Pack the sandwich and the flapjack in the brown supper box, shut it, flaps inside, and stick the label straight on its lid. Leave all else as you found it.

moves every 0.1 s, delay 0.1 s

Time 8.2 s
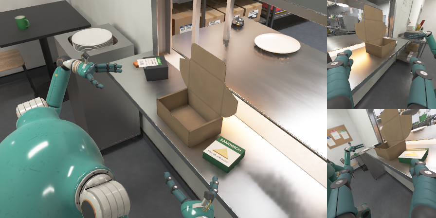C539 R518684391494507600595530504126t500425646i512574647m488574647e476737316 L441679525591508459459501409126t500575645i512426647m488426647e363734511

hold
R500497500 L500497500
R500491500e502495504 L500490500e496489500
R499482500501500499500e502488508 L499481499501500499500e494480499
R499476499e503483507 L499475499e494474499
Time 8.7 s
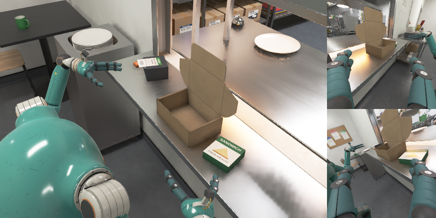C539 R518680391494506600596529505126t500425646i512574647m488574647e477735318 L441674525591507459459502409126t500575645i512426647m488426647e362729512

R499472499e507479504 L499472500e495472502
R500474500500500499500e505479503 L499473500e496473500
R500477500e501480504 L500477499501500499500e497475497
R500480499e498481504 L500479500e497476495
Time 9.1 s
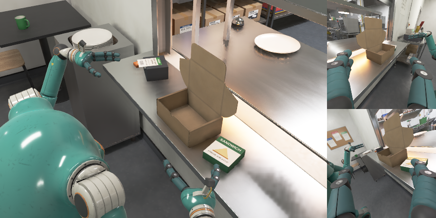C539 R518668391493505600596528505126t500425646i512574647m488574647e480726320 L441662525591507459459503409126t500575645i512426647m488426647e361717512

R500480499e498480504 L499480500e497476495
R500480500500500500500e498480503 L499480500e496475495
R500481500e497480502 L500481500e494474495
R500485500499500501500e495480501 L501486501499500501500e493476493
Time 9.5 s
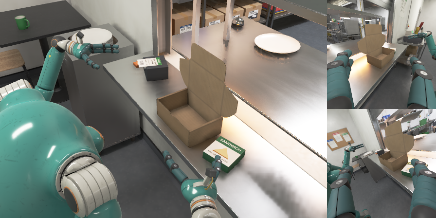C539 R518659391493505600596528505126t500425646i512574647m488574647e479717321 L441653525591506459459504409126t500575645i512426647m488426647e359706510

R501492501e492483501 L502494501499500502500e493479491
R502500502499500501500e493491499 L502502502499499502500e493489493
Re497498497 L501505502e495498498
R500502500499501501500 L501503501499500501500
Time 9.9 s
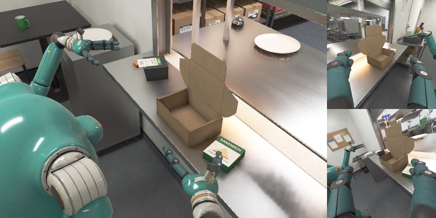C539 R518658391493506600595530505126t500425646i512574647m488574647e476712321 L441654525591508459459501409126t500575645i512426647m488426647e356701507

hold
L499496499
hold
B501503498
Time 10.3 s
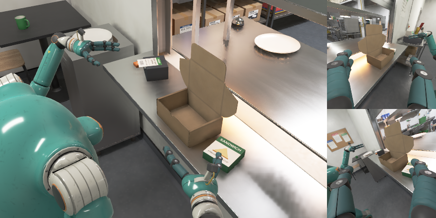C539 R518658391494507600595530504126t500425646i512574647m488574647e476712320 L441653525591508459459501409126t500575645i512426647m488426647e356700508

B502509495
B504516491
B506521488
B507526486
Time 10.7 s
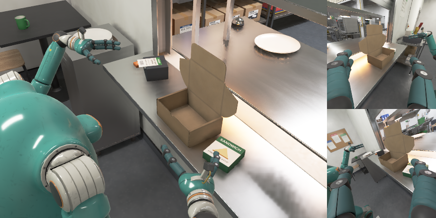C539 R515658394496506600595530502126t500425646i512574647m488574647e472712325 L442653530590508457457501410126t500575645i512426647m488426647e356700515

B508530484
B509533482
R500499501 B510534480
B510534480
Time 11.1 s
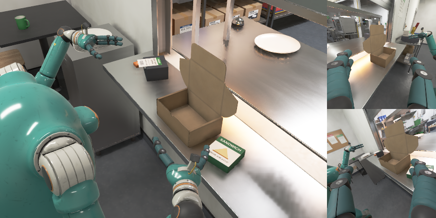C539 R509658402502506600595530496126t500425646i512574647m488574647e462712335 L443653541587508452452501412126t500575645i512426647m488426647e356700531

B509532481
B508530483
B507527485
B506523487
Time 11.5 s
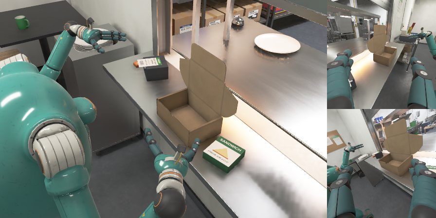C539 R503658409507507600595530491126t500425646i512574647m488574647e452712345 L444653552585508447447501415126t500575645i512426647m488426647e358700546

B505518490
B504512493
B502506497
hold
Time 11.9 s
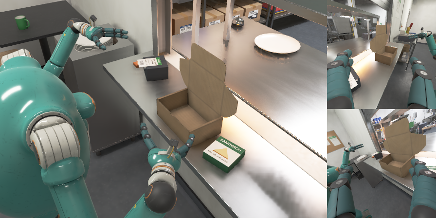C539 R501658413509507599595530489126t500425646i512574647m488574647e449712349 L446653557583508445445501416126t500575645i512426647m488426647e359700553

hold
hold
hold
hold
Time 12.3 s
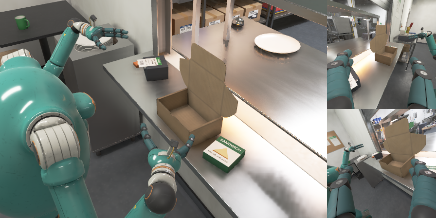C539 R501658412509506599595530489126t500425646i512574647m488574647e449712349 L446653557584508446445501416126t500575645i512426647m488426647e359700552

R505502502497502500500 L501503506501498504500t500494500i500506500m500506500
R510505503493503501500 L502507513502495508500t500488500i500512500m500512500
R514508505489504502500 L502510519502493511500t500488500i500512500m500512500
R518510507487506502500 L503512523503492514500t500490500i500511500m500511500
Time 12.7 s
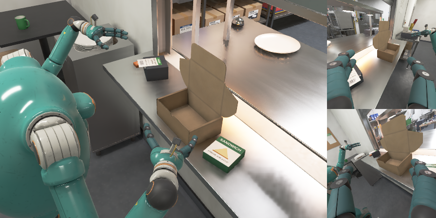C539 R505660414513516598594530483126t500425646i512574647m488574647e452709346 L446656562585518451451498413111t500565646i512437647m488437647e356697555

R520510508486507502500 L504513525503491515500t500493500i500511500m500511500
R520510508485507502500 L504514525503490515500t500495500i500511500m500511500
R520511508485507502500 L504514525504490516500t500495500i500511500m500511500
R520511508485507502500 L504513526504491516500t500494500i500511500m500511500
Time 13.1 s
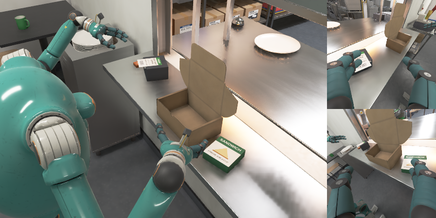C539 R514665417522538590590528467126t500425646i512574647m488574647e460701340 L448662573584540465464492407090t500557646i512449647m488449647e353687562

R521511508485507502500 L505513526503491515500t500492500i500511500m500511500
R521511508485507502500 L505514525503491515500t500492500i500504500m500504500
R520511508485507502500 L504514525504490516500t500491500i500505500m500505500
R520510508485507502500 L504513525504490516500t500491500i500504500m500504500
